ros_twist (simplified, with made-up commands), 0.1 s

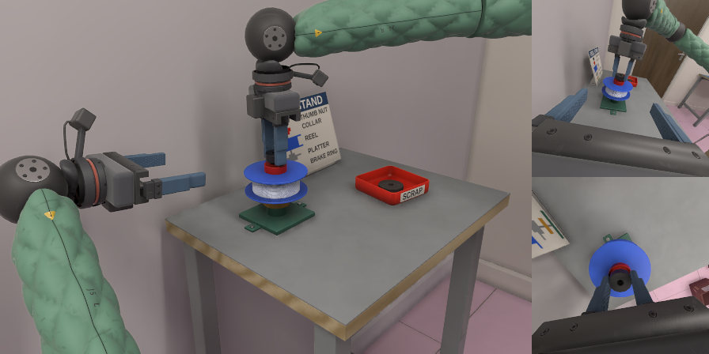R 890 -197 128, 0 0 -100, -89 46 0, 34. L 935 -1 157, -22 -96 -14, -97 22 0, 110. Camera 417 439 418, 57 -73 -39, -80 -60 -4

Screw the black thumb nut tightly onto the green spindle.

right_twist: {linear: {x: 0.000, y: 0.001, z: 0.000}, angular: {x: 0.00, y: 0.00, z: -0.03}}
right_gripper: {position: 0.049}
left_twist: {linear: {x: 0.000, y: 0.001, z: 0.000}, angular: {x: 0.00, y: 0.00, z: 0.00}}
left_gripper: {position: 0.110}
